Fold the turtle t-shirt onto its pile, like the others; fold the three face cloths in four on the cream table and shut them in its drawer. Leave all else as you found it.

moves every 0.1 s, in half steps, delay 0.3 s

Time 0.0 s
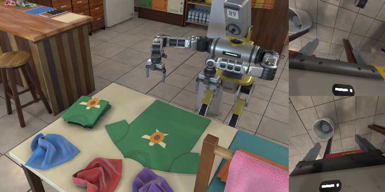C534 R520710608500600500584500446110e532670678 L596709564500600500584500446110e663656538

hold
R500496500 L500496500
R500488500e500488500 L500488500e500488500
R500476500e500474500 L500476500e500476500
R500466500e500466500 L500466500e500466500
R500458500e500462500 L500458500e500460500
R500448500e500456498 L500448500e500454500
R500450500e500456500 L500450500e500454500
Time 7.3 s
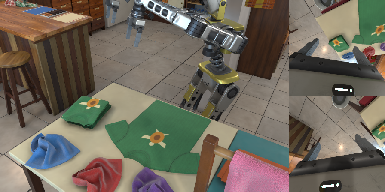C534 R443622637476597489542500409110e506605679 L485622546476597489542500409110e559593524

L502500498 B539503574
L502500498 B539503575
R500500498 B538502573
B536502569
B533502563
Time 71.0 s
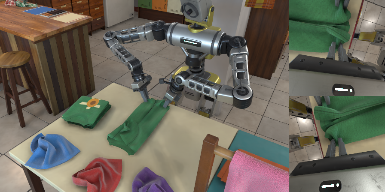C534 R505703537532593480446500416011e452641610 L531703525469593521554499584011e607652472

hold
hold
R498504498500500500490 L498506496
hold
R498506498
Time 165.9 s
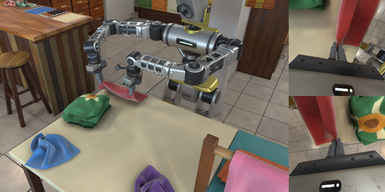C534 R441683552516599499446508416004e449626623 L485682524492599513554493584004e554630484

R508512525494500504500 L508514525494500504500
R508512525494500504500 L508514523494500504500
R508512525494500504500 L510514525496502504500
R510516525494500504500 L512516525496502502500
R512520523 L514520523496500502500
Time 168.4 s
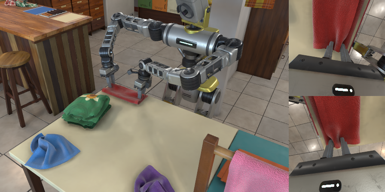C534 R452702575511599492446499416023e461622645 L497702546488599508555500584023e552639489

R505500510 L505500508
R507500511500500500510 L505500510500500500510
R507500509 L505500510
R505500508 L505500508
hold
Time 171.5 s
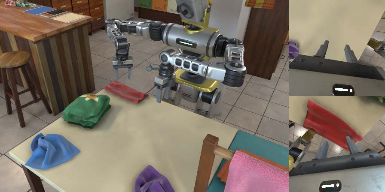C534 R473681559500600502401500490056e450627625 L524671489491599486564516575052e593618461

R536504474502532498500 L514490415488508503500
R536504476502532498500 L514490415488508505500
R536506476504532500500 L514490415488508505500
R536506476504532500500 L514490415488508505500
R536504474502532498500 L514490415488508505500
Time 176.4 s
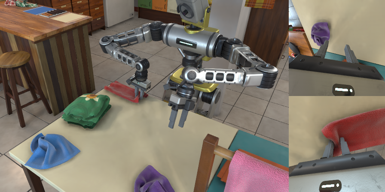C534 R494704546491599506419490558020e448642594 L533666438477591464573540556052e617619459

R494504506500500500496
hold
R496506504502500500494
R494506506502500500494
R492504505500500500495
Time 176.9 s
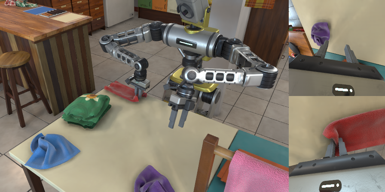C534 R493704547492599505419490558012e448641596 L533666438478591464573540556052e617619459

hold
hold
R498506502
hold
hold
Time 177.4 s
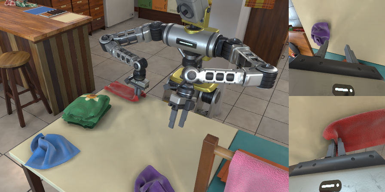C534 R492704547492599506419490558007e447641597 L533666438477591464573540556052e617619459

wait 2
R496490504500500498500
R492480505498502498500
R492476505498502496500
R492472505498500496500
R492470505496500496500
R492472505
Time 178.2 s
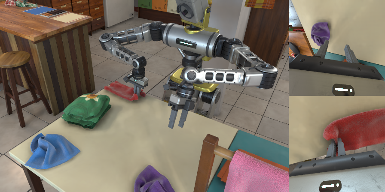C534 R490700548494600505419492558007e447639600 L532666438478591464573540556052e617619459

R487474509496502494500
R481476513495502492500
R479476515493502489500
R481476515493502489500
R479474515493502489500
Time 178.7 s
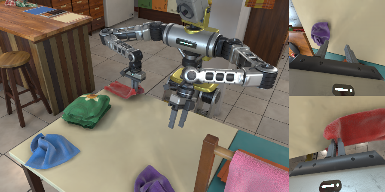C534 R487693551499600501419498559007e447634610 L532666438478591464573540556052e617619459

R479476515493502489500
R477484516491500489500
R473490518491500489500
R473492518491500487500
R473494518491500487500
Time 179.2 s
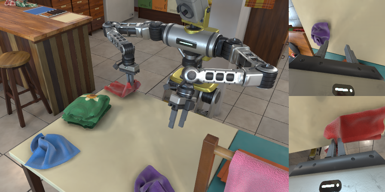C534 R481686555509599494420511559007e450628626 L533666438478591464573540556052e617619459

R473494518491500487500
R473494520491500487500
R473500518491502487500
R475508516491502487500
R477512516491502487500
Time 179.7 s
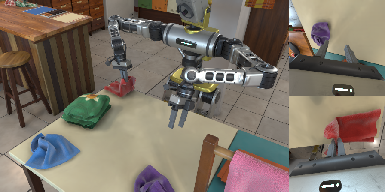C534 R473684560520597485422525558007e458624640 L533666438478591464573540556052e617619459

R477512518491502487500
R477512518491502487500
R477512516491502489500
R485508509494500494500
hold
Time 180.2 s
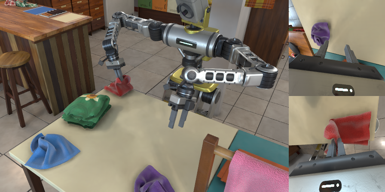C534 R466687565531592476427539557007e463621648 L533666438478591464573540556052e617619459

hold
hold
hold
hold
hold
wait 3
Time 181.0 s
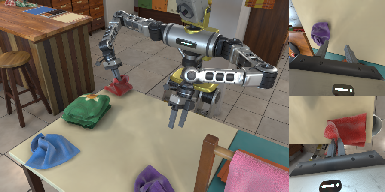C534 R465688567533591474428542556007e464621648 L532666438478591464573540556052e617619459

hold
R496506506495500492500
R489512509491500485500
R487514511489500485500
R487512511489500487500
R487512511489500487500
R485512511489500485500
R485516509489502485500
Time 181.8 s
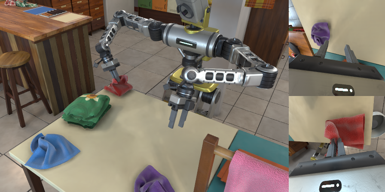C534 R462691569542585468433553552007e465620650 L532666438478591464573540556052e617619459

R487520507487502485500
R489522507487502483500
R491522507489502485500
R496514506493502491500
hold
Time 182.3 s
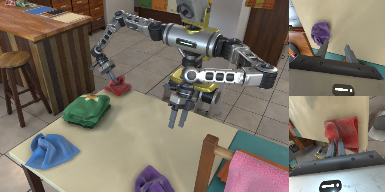C534 R458696571553574458442567546007e464621648 L533666438478591464573540556052e617619459

L500500500
hold
R500500498500500500509
R502496498
R504494496500500498515
R506492496
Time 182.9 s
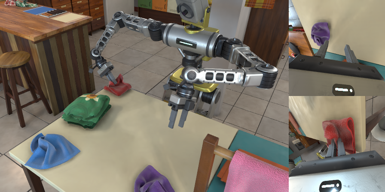C534 R458697572555571456445571544007e463622648 L532666438478591464573540556052e617619459

R506492494500500500510
R504492494
R506492494500500500509
R506492496
R506492496
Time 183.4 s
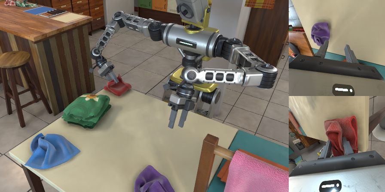C534 R459696571555571456445571544035e463621648 L532666438478591464573540556052e617619459

R504494496
hold
hold
R491498507
R483496513
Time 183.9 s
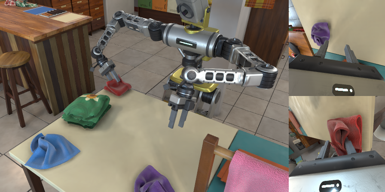C534 R461694570555571456445571544044e464621648 L532666438478591464573540556052e617619459

R479496517
R479496517
R479494515
R477494516
R471496520504500504500
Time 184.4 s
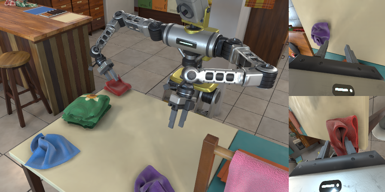C534 R457693573555571456445571544044e464621649 L532666438478591464573540556052e617619459

R466496524507500511500e505502508
R464496528509500513500e507504509
R466492524511500513500
R478474504513498517500
R489456483517500521500
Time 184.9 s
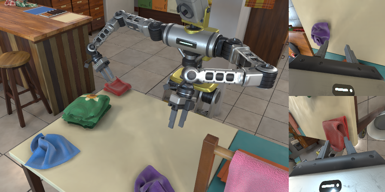C534 R449691578552575458442566547044e465621650 L532666438478591464573540556052e617619459

R496448474517500521500
R496446474517500521500
R494446474517500521500
R494450476515500519500
R497470486509500511500
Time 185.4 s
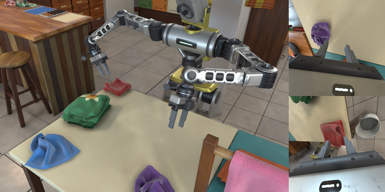C534 R445681577537588470431548555044e466620650 L533666438478591464573540556052e617619459

hold
R500500498500500500500
hold
hold
R517498487502488506500 L503506486501488508500
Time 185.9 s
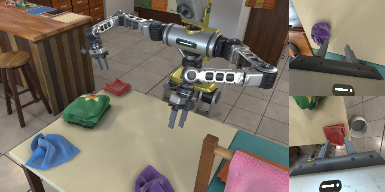C534 R443673573527594478427535559044e463621648 L532666438478591464573540556052e617619459

R534498474505476512500 L504510470503476514500
R540496469507472515500 L507512464505470516500
R538496469505474514500 L504512466505470516500
R536496468505474514500 L504510466503472516500
R536496468505472514500 L504510466503472518500
R538496469505472514500 L505510464503470518500
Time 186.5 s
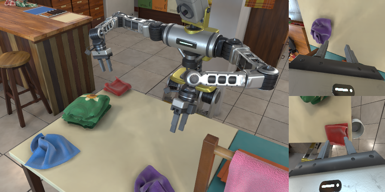C534 R450672567521597486415526546044e459622643 L533668432475589463557545569052e619621460

R538498469505474514500 L504510466503470516500
R536496468505474512500 L506512466503472516500
R536496466505474512500e474504444 L506512466503472516500
R536496466505474514500 L505510464503472516500
R536496468505474514506 L504510466503472516500
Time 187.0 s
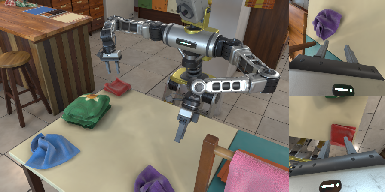C534 R461671558510599495403511524044e452625631 L534671423472586458528549582052e621625460

R536498468503472508500 L504512470505472518500
R532496466502474502500 L504514470507472519500
R530496466500474500500 L504514470509474517500
R531498464500474498500 L502514472509474517500
R531498464500476498500 L502514472507474519500
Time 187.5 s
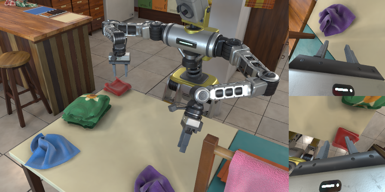C534 R471670549500600500400500498050e447627615 L536674413470583454496548588052e621628460

R532498466500476500500 L502516472507474519500
R532496466500474500500 L502514472507472519500
R530496466498474500500 L502514472507472519500
R530498466498474500500e501498454 L504514472507474517500
R530498466500474500500e503494450 L504514472507474517500
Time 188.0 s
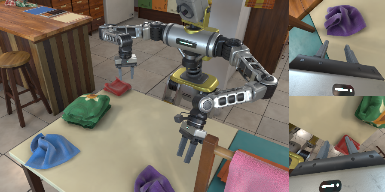C534 R479669539500600501403500474050e446628600 L536678405468582452466537586052e620632460

R531496464500474500500 L504514472507472519500
R531496464500476500500 L502514472507474519500
R532496466500476500500 L502514472509474517500e490506501
R530496468500476500500 L504512474507476517500e490504499
R517498481500484500500 L503508484503484510500e494504500
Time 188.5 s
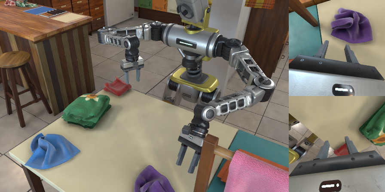C534 R488669529500600500413500450050e447627585 L537682397467580449439523576052e618635460

Le498500500
R500500500498500498500
hold
hold
L491516487504498506500
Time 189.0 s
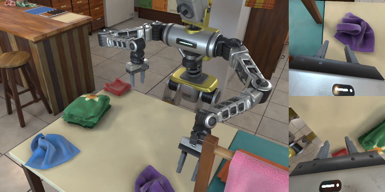C534 R493668524500600501421500439050e448627579 L538684393467579448427513567052e617636460

L480530477509494511500
L476536474511492513500
L476534474509492513500
L478536472509492513500
L478534474507494513500
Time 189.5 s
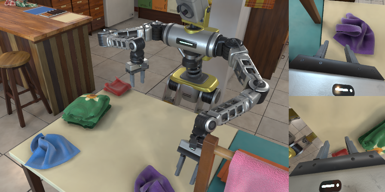C534 R493668524500600500421500439050e448627579 L535689390464579451425506565052e610638461

L485528483503496508500
L493522489
L495518492
L495518492
L495518492
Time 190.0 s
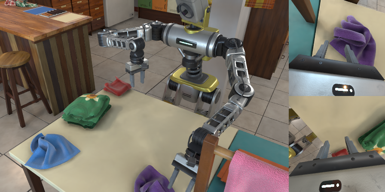C534 R493668524500600500421500439050e448627579 L530698384459579454421494561052e599643462

L494516494
L498510496
hold
hold
hold
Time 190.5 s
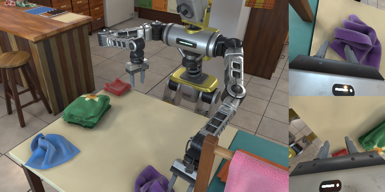C534 R493668524500600500421500439050e448627579 L528702382459579454421495561052e592644464

L500502500
L498502498
L498504498
L498502498
L498504498
L498506498
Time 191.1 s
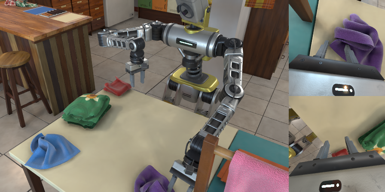C534 R493668524500600500421500439050e448627579 L528703381459579454421495561052e591644464

L496506498500500500497
L496508498
L494508502500500500494
hold
L494508504502500498497
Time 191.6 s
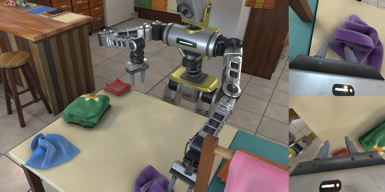C534 R493668524500600500421500439050e448627579 L527703381459578454421495561049e588644465

L494508504
L494508504500502500496
L496508504
L496508504500500498496
hold
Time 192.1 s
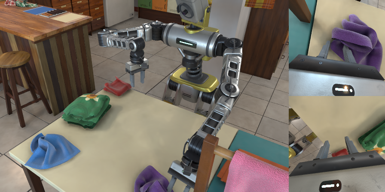C534 R493668524500600500421500439050e448627579 L526703381459579454421494561038e588644465

L496510504502500500497
L494510504
L496510504500500498496
L496510506
L498510506500500498496
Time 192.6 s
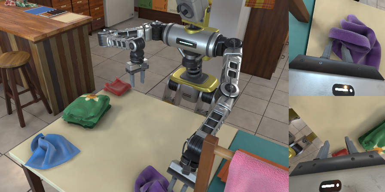C534 R493668524500600500421500439050e448627579 L525703382458578454421494561030e587644466

L496510506
L496512504502500498497
L496512506
L496512506502500498496
hold
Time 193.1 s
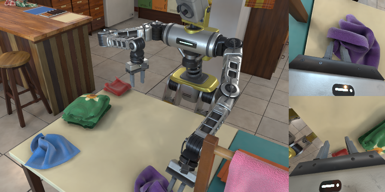C534 R493668524500600500421500439050e448627579 L524703382459578453421494561019e587644466

L498512504500500498496
L496512506
L498512506502500498495
L493512508502502498495
hold
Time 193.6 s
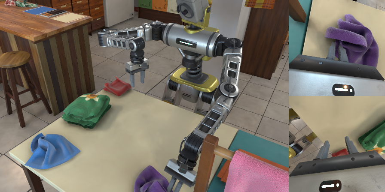C534 R493668524500600500421500439050e448627579 L523703383459578453421495561011e587644466

hold
hold
L498512506502500498490
hold
L500512504
hold
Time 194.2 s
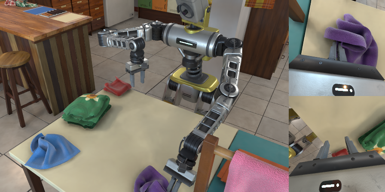C534 R493668524500600500421500439050e448627579 L522703383459578453421495561004e587644466

hold
R495502492498502498500 L505492514
R489502483494504496500 L512472529
R487500481492504495500 L518454533502500500500
R485500481490504495500 L518444535
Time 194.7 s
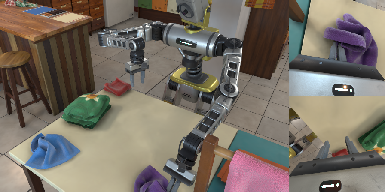C534 R493668524501600500421500439050e448627580 L522703384459578453421495561004e590644465

R485500483490506493500 L509442537504496498500
R487500485489506491500 L497442540506488494500
R487502487489504491500 L487444541507484492500
R485502489488504493500 L485444541507482492500
R487500489486504493500 L485442541507482492500
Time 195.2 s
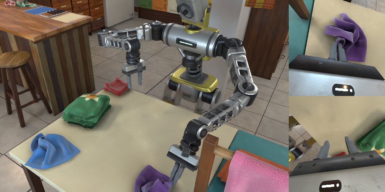C534 R489668519506599492418500443050e447629584 L526689394461580454419495559004e605638460

R487500489487504491500 L487442541507484492500
R487500489489506491500 L487444541507484490500
R487500489489504491500 L485444541507482490500
R487500487486504493500 L485444543510480497500
R489500485486504493500 L485442545514474503500
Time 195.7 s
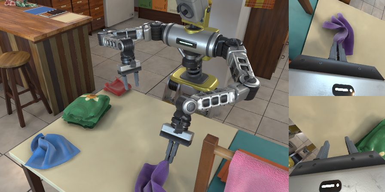C534 R485668516513597479416500446050e446631590 L522674405474585454411498545004e601629460

R491500485486504493500 L485442545518470505500
R491500485486504493500 L483442547518470507500
R491500485486504493500 L481442547518470507500
R491500483487504491500 L483442549518470507500
R489500483487504491500 L483442549518470507500
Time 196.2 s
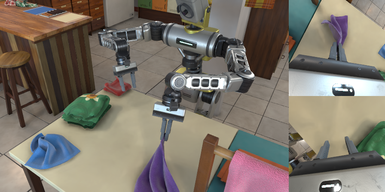C534 R482668512519592467413500450050e446633596 L518658417484590460403493523004e593621461

R491500485486504493500 L483442547518470507500
R491500485486502493500 L481442547518470507500
R491500485486502493500 L481442547518470507500
R493498489488504495500 L488458535514478505500
R496500496 L495482516506490502500
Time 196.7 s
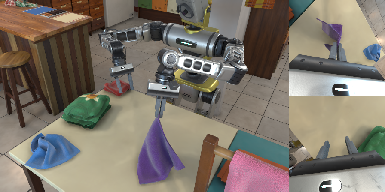C534 R479668507524586455412500453050e446635601 L513641431487595472401485493004e584613464

R500500498
hold
hold
L500500498500498500500
hold
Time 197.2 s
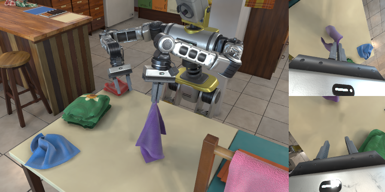C534 R478668506526582449411500455050e447636602 L511634437488597478404483479004e581610466

L500500500
hold
hold
hold
hold
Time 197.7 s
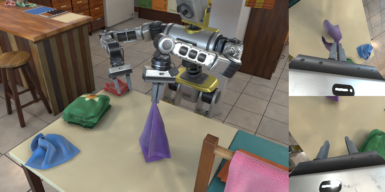C534 R478668506526582449411500455050e447636602 L511634437488597477404483479004e581610466

hold
hold
hold
hold
hold
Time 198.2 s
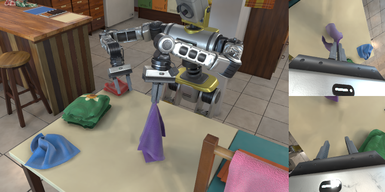C534 R478668506526582449411500455050e447636602 L511634437488597477404483479004e581610466

hold
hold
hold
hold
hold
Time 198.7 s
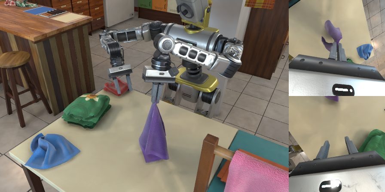C534 R478668506526582449411500455050e447636602 L511634437488597477404483479004e581610466

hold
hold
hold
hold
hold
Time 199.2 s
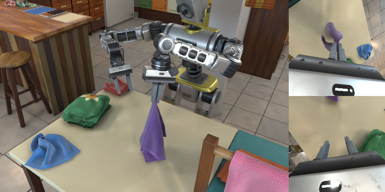C534 R478668506526582449411500455050e447636602 L511634437488597477404483479004e581610466

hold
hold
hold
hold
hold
